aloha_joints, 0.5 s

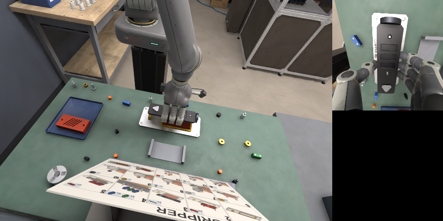R joints -10 33 31 131 -49 29 64, 371 242 85, 0 0 -100, 100 6 0, 51, tips 0 -38 175, 30 37 178, 0 37 178, -30 37 178. Torso joints 863. Base. Camera 783 260 641, -59 -7 -80, -24 97 9
[-0.174, 0.579, 0.535, 2.287, -0.849, 0.511, 1.115, 0.33, 0.000, -0.038, 0.175, 0.030, 0.037, 0.178, 0.000, 0.037, 0.178, -0.030, 0.037, 0.178, 0.863, 0.000, 0.000, 0.000]

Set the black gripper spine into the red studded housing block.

[-0.203, 0.603, 0.501, 2.284, -0.870, 0.480, 1.150, 0.24, 0.000, -0.014, 0.168, 0.030, 0.022, 0.175, 0.000, 0.022, 0.175, -0.030, 0.022, 0.175, 0.863, 0.000, 0.000, 0.000]
